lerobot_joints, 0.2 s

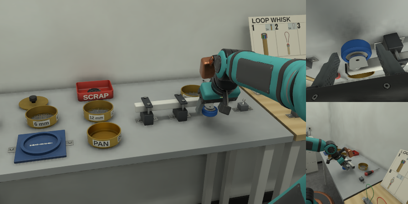R joints -7 -36 141 5 44 -9, 401 54 57, 50 12 -86, -23 97 0, 66. Camera -563 258 576, 89 -2 -46, -1 -100 2
{"j1.pos": -6.7, "j2.pos": -35.8, "j3.pos": 141.0, "j4.pos": 5.2, "j5.pos": 44.2, "j6.pos": -9.4, "grip.pos": 60}

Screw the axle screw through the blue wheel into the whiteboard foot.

{"j1.pos": -6.4, "j2.pos": -37.3, "j3.pos": 140.1, "j4.pos": 5.2, "j5.pos": 46.5, "j6.pos": -9.6, "grip.pos": 60}
